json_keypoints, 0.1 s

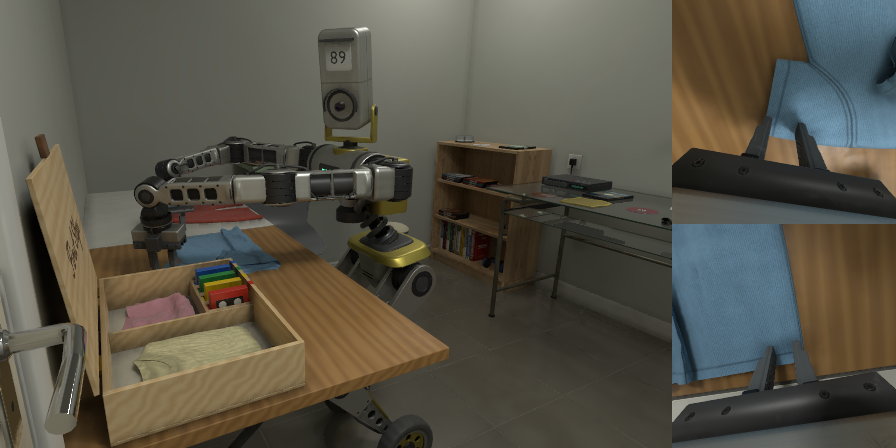R 494 -272 16, 0 24 -97, 100 -1 0, 24. L 581 7 15, -7 -12 -99, -85 53 -1, 33. Base. Camera 738 1091 423, -49 -83 -27, -86 51 1
{"right": {"points": [493.2, -300.5, 132.6, 471.9, -271.3, 16.1, 515.4, -271.8, 16.2]}, "left": {"points": [589.0, 21.2, 134.1, 558.4, 20.6, 15.1, 603.3, -7.3, 15.4]}, "base": [0.0, 0.0, 0.000]}

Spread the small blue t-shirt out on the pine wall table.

{"right": {"points": [493.0, -300.4, 129.6, 472.2, -271.2, 13.1, 514.1, -271.7, 13.1]}, "left": {"points": [588.9, 22.1, 129.0, 558.3, 21.1, 10.3, 601.0, -5.4, 10.2]}}
